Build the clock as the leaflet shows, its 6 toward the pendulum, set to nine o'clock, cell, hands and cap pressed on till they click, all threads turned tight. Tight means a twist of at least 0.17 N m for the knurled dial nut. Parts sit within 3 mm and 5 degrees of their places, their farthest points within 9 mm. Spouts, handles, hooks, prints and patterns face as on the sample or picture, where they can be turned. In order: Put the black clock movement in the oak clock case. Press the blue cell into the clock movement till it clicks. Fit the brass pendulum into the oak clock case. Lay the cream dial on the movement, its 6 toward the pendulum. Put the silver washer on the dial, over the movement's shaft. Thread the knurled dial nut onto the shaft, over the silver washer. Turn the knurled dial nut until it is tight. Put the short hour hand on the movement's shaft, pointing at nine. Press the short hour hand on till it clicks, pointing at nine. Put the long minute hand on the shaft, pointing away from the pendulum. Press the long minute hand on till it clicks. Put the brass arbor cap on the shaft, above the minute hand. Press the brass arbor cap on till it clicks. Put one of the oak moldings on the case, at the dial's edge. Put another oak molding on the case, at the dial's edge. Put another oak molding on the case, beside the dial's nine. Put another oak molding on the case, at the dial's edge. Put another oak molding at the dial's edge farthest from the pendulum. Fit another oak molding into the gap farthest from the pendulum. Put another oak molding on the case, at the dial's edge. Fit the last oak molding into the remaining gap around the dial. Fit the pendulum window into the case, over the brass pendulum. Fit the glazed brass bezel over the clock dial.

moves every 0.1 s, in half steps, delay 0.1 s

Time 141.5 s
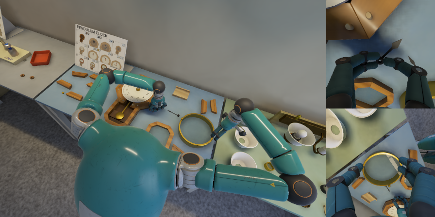C555 R589677336500600500418500442080t500451645i512548646m488548646e611624265 L506717397500600500596500527008t500514629i512491630m488487631e432657410

L475430530500468500500
L452450553500442500500
L437474568498426500500
L434492574498418500500
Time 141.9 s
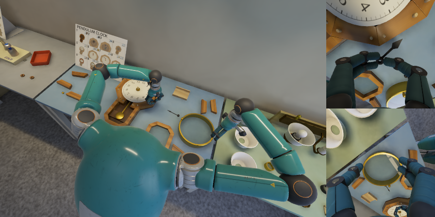C555 R589676336500600500418500442080t500451645i512548646m488548646e611624265 L497706407500600500580500560008t500514629i512491630m488487631e422651410

L432500578500414500500
L434500576502416500500
L434502576502416500500e445488490
L434500574500418500500
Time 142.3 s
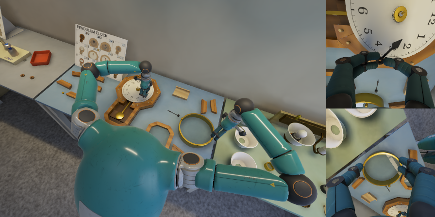C555 R589676336500600500418500442080t500451645i512548646m488548646e611624265 L484706422500600500535500594008t500514629i512491630m488487631e412650409

L440500565500428500500
L452498555502440500500
L465500539502456500500
L477500525500472500500
